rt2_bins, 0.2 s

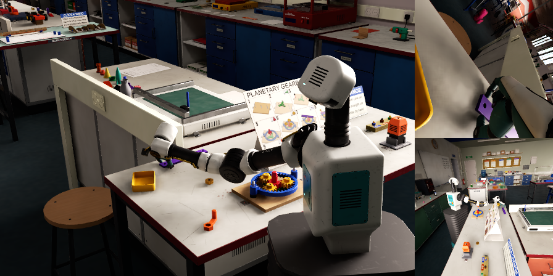R 498 -686 -2, -28 -19 -94, 56 -83 0, 25, tips 16 19 107, 17 73 108, 7 45 63, -10 43 56, -22 42 51. Base. Camera 398 1182 885, -4 -92 -38, -100 5 -3

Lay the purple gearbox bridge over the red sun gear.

0 126 127 136 128 127 128 175 129 129 127 128 130 128 128 128 132 128 127 131 128 127 132 128 128 128
